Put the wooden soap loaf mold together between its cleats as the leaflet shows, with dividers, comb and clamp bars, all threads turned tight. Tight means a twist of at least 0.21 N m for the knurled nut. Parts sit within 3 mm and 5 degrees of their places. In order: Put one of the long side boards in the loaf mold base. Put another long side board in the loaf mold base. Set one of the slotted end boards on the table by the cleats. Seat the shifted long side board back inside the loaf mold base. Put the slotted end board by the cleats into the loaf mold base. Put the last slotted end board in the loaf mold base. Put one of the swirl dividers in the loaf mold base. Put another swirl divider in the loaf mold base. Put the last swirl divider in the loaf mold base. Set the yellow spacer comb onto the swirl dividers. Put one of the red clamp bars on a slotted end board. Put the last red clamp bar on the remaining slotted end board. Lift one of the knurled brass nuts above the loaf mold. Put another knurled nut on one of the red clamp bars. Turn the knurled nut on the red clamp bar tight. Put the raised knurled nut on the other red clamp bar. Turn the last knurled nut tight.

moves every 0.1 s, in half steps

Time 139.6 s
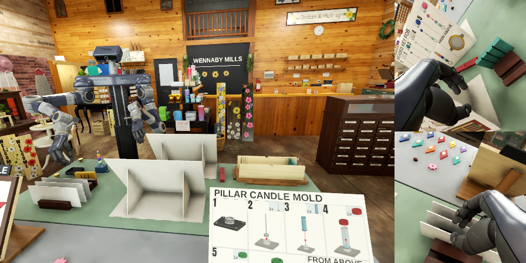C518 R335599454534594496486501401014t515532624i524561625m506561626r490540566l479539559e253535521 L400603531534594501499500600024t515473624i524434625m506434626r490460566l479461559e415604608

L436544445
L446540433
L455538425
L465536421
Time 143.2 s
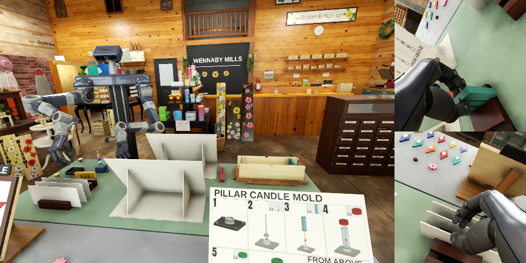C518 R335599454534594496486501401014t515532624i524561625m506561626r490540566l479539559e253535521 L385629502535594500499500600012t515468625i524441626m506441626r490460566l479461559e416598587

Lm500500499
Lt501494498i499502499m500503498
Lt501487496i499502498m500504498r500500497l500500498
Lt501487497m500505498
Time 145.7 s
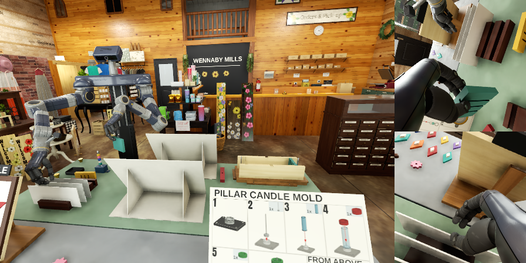C518 R322611433534594497487501401014t515532624i524561625m506561626r490540566l479539559e257543519 L373587504528593479562499578010t515467624i523442625m506443626r490457556l478458551e426584571

L481446509500536500500e515464472
L480446508500536500500t499491498m500506497
L481446506500536500500
L483448508500536500500
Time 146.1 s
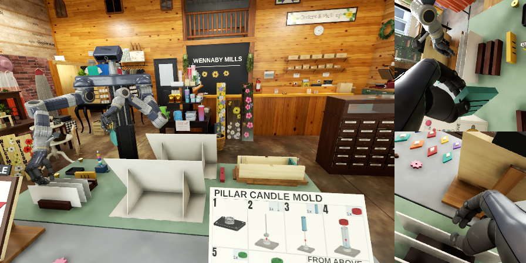C518 R322611434534594497487501401014t515532624i524561625m506561626r490540566l479539559e257543519 L368574505521593471583499555010t515468625i523442625m506443626r490457556l478458551e428577565

L481448509500536500500
L480446508500536500500
L481446506500536500500
L483446508500536500500
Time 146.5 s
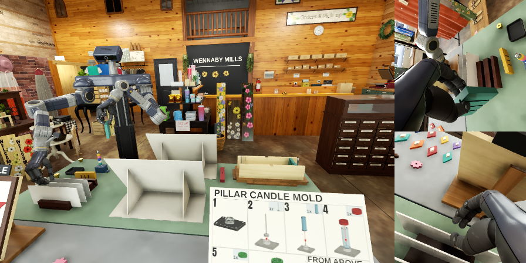C518 R322611434534594497487501401014t515532624i524561625m506561626r490540566l479539559e257543519 L363563506512593466595498530010t515468625i523442625m506443626r490457556l478458551e428568559

L481448509500536500500
L481448506500536500500
L481446506500536500500
L483448508500536500500
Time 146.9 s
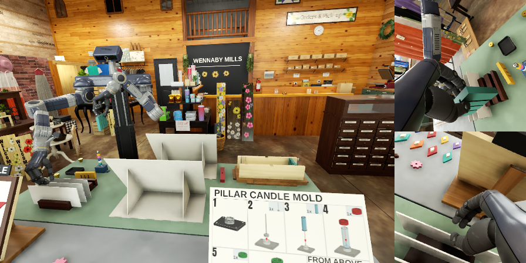C518 R322611434534594497487501401014t515532624i524561625m506561626r490540566l479539559e257543519 L359553507504593464600498506010t515468625i523442625m506443626r490457556l478458551e425559552

L483452508500534500500
L487462507500526500500
L491472505500518500500
L496484504
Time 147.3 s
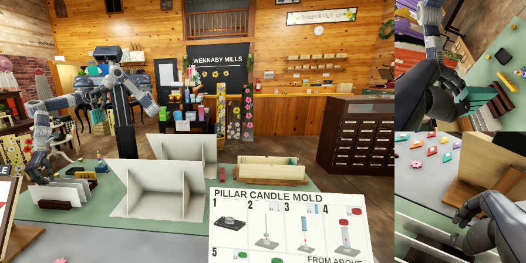C518 R322611433534594497487501401014t515532624i524561625m506561626r490540566l479539559e257543519 L355544507496593464599498485010t515468625i523442625m506443626r490457556l478458551e422552548

L500494503500502500500
Li500502499
hold
hold
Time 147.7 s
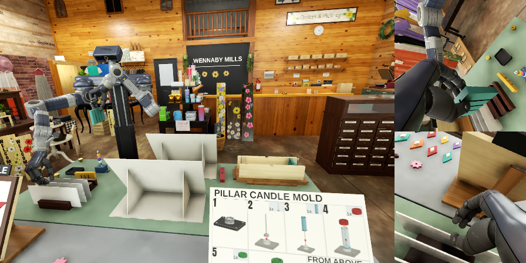C518 R322611434534594497487501401014t515532624i524561625m506561626r490540566l479539559e257543519 L355544507496593465599498484010t515468625i524442625m506443626r490457556l478458551e421552548

hold
R503496503
L503498506
hold
hold
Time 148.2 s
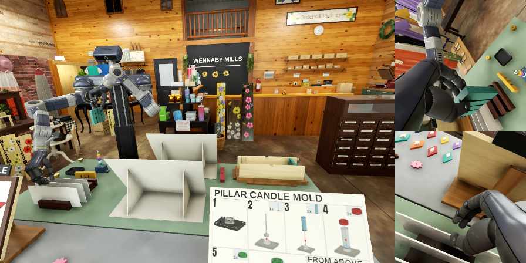C518 R322611433534594497487501401014t515532624i524561625m506561626r490540566l479539559e257543519 L355544508497593465599498485010t515467625i524442625m506443626r490457556l478458551e421552548

hold
R501508504
R501520504497500500500
R501530504
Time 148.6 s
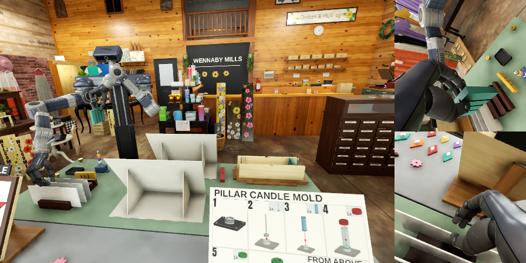C518 R322614434534594496487500401014t515532624i524561625m506561626r490540566l479539559e257544519 L355544508497593465599498485010t515467625i524442625m506443626r490457556l478458551e421552548

R500532506
R501530504
R501524504e513510493
R501518504
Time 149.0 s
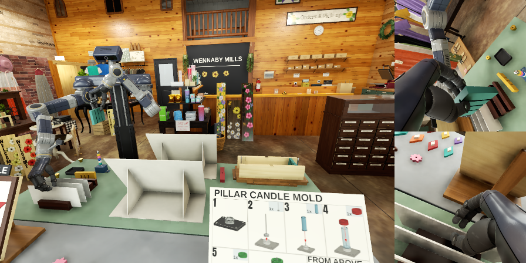C518 R322621434534594496487500401014t515532624i524561625m506561626r490540566l479539559e258548520 L355544508497593465599498485010t515467625i524442625m506443626r490457556l478458551e421552548

R500512503
hold
R503500503
R503498503t500503500i500496500m500495499
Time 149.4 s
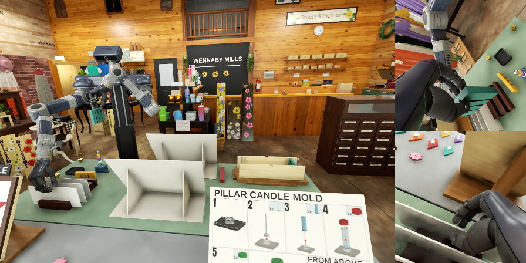C518 R322622434534594496487500401014t515532624i524561625m506561626r490540566l479539559e259549519 L355544508497593465599498485010t515467625i524442625m506443626r490457556l478458551e421552548

Rm500494499
Ri500495500 Lm499507496
Rt500503500i500495500m500495500
Ri500495500m500496500
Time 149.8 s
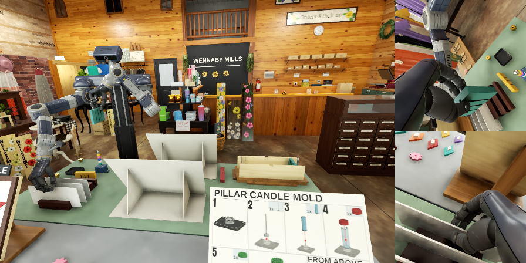C518 R322622434534594496487500401003t515536624i524555625m506554625r490540566l479539559e259549519 L355544508497593465599498485010t515468625i524442625m506443625r490457556l478458551e421552548

Rt500503500i500495500m500496500
Rt500503501i500496500m500497500
Rt500506498i499497498m500497498
Rt502521491i497491495m499491494r500501498l500500498
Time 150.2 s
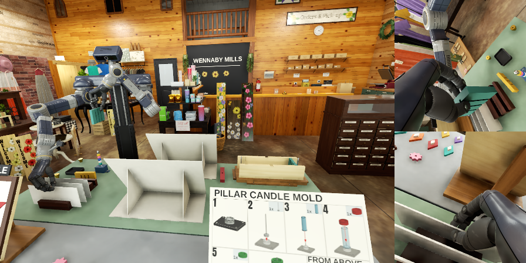C518 R322622434534594496487500401000t515537624i524552625m507552625r490540566l479539559e259549519 L355544508497593465599498485010t515468625i524442625m506443625r490457556l478458551e421552548

Rt505534482i496484492m498484490r500500497l501500497
Rt505536479i496483491m498483489
Rt506534481i497481491m498482490r500500497l501501497
Rt506534481r500500497
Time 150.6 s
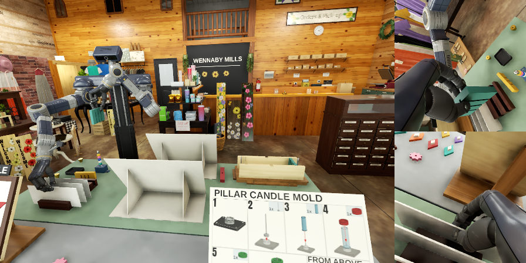C518 R322623434534594496487500401000t515540623i523551625m506551625r490540562l479540556e259549519 L355544508497593465599498485010t515468625i524442625m505443625r490457556l478458551e421552548

Rm498482489l500500498
Ri495483491r500500497l500500498
R501494504
R501478504t504535480m498483489r500501497l500501498
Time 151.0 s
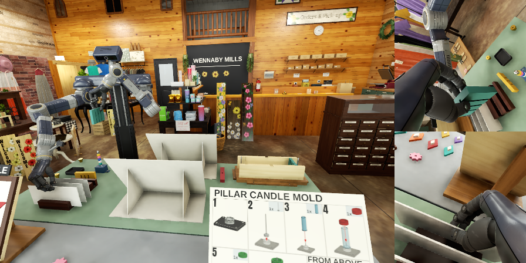C518 R322622434534594496487500401000t516539624i525550625m507551625r491540559l479540553e259549519 L355544508497593465599498485010t515468625i524442625m506443625r490457556l478458551e421552548

R501460504
R501440504
R501424504i494484492r499501499l500501499e492460497
R503416503e492452500
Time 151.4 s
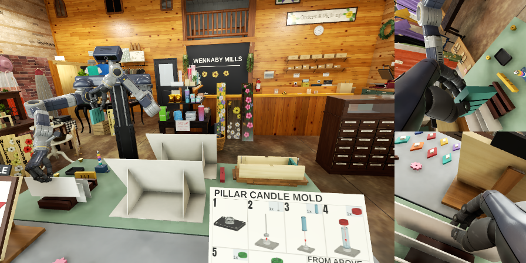C518 R322608434534594495487500401000t516539623i525550625m506551625r490541557l478541552e256542520 L355544508496593465599498485010t515468625i524442625m506443625r490457556l478458551e421552548

R504416504e493456501
R508420512r500501499l500501499e493460501
R515428522500502500500e494460500
R528440542500504500500
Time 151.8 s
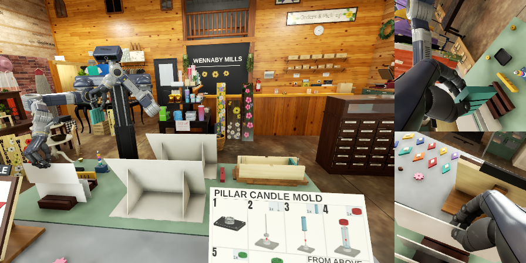C518 R324592437534594495486500401000t516539623i525550625m506551625r490542556l478542551e254533520 L355544508497593465599498485010t515468625i524442625m505443625r490457556l478458551e421552548

R543450561500506500500
R549462574500508500500
R551470576500508500500e510470496
R541476563500506500500
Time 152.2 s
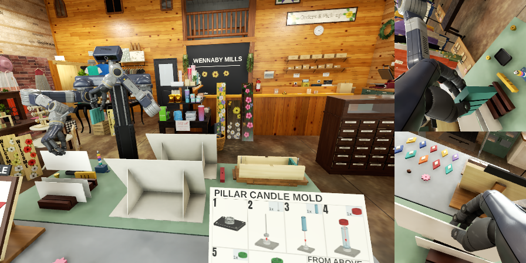C518 R333585450534594493481499402000t516539623i525550625m506551625r490542556l478542551e254525521 L355544508497593465599498485010t515468625i524442625m505443625r490457556l478458551e421552548

R531482545501504501500
R517490525
R505496509500500500500
L500500503
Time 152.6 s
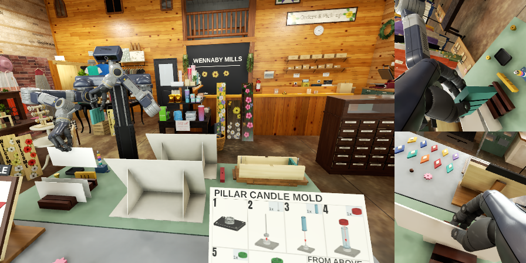C518 R337583456533594492479499402000t516539623i525550625m506551625r490542556l478542551e255523520 L355544508496593465599498485010t515468625i524442625m505443625r490457556l478458551e421552548

hold
hold
R503498503 B501503500
B503508500
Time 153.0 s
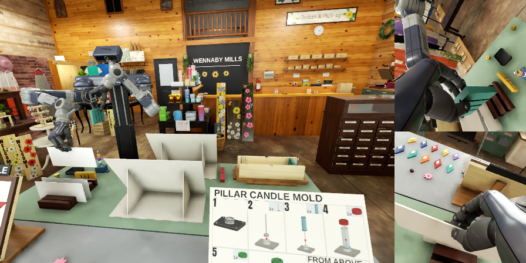C518 R337583456533594492479500402000t516539623i525550625m506551625r490542556l478542551e255523520 L355544508497593465599498485010t515468625i524442625m505443625r490457556l478458551e422552548

B505514500
Lt499490497m500506498 B506520500
Ri493483491 B508526501
B510532501
